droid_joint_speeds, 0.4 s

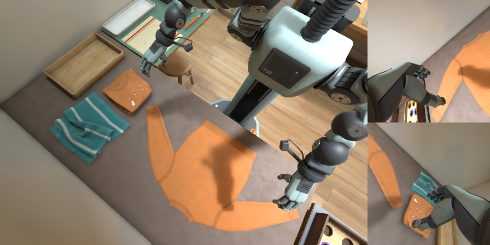R joints 145 -15 -70 132 -58 0 -12, 394 -387 1031, -1 0 -100, 96 -28 -1, 66, tips 13 1 104, 18 79 105, 3 81 105, -10 80 102. L joints 160 15 23 121 38 -6 13, 492 209 1031, -1 0 -100, -95 -31 1, 65, tips 13 -2 105, 18 -79 106, 3 -81 105, -10 -80 102. Torso joints 700. Base. Camera 711 -55 1616, -33 -18 -93, -61 79 7

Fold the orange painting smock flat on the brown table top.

[0.41, 0.19, 0.52, 0.03, 0.64, 0.00, 0.00, 0.20, -0.001, -0.001, 0.000, 0.000, 0.000, 0.000, 0.000, -0.005, 0.000, 0.000, -0.004, 0.000, -0.02, 0.02, -0.03, 0.01, 0.00, 0.04, 0.01, 0.23, 0.000, 0.022, -0.001, 0.000, -0.006, -0.002, 0.000, 0.005, 0.000, 0.000, 0.007, 0.000, 0.002, 0.000, 0.000, 0.000]
